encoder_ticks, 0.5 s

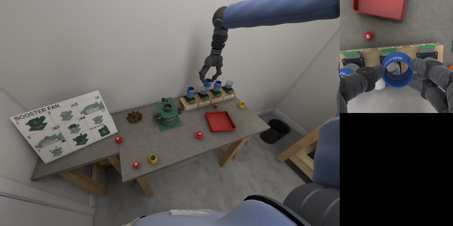R joints 119 42 -129 88 -72 22 39, 852 -403 1055, 0 1 -100, -5 100 1, 36, tips 0 -30 176, 15 29 177, -15 29 177. Torso joints 720. Base. Camera 137 -20 1536, 68 -11 -73, -16 -99 0
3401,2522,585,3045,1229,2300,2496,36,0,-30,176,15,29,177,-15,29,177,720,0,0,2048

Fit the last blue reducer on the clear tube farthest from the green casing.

3381,2512,507,2847,1242,2364,2254,22,0,-11,170,15,14,173,-15,15,173,720,0,0,2048
